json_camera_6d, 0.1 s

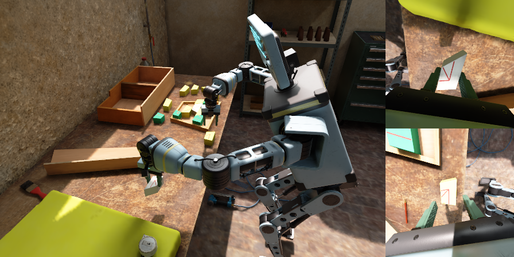R 110 -31 1591, 3 83 56, 100 0 -5, 61. L -172 240 1152, 3 83 56, -94 -17 31, 43. Base. Camera 1007, -3 -83 -56
{"right": {"position": [0.110, -0.031, 1.591], "rotation": [0.044, -0.565, 0.824, 0.999, -0.001, -0.054], "gripper": 0.061}, "left": {"position": [-0.172, 0.240, 1.152], "rotation": [-0.352, 0.536, -0.767, -0.935, -0.173, 0.309], "gripper": 0.043}, "base": [0.000, 0.000, 0.000]}

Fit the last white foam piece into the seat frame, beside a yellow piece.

{"right": {"position": [0.110, -0.031, 1.592], "rotation": [0.044, -0.565, 0.824, 0.999, -0.001, -0.054], "gripper": 0.061}, "left": {"position": [-0.172, 0.240, 1.152], "rotation": [-0.352, 0.536, -0.767, -0.935, -0.173, 0.309], "gripper": 0.042}, "base": [-0.058, -0.014, 0.000]}
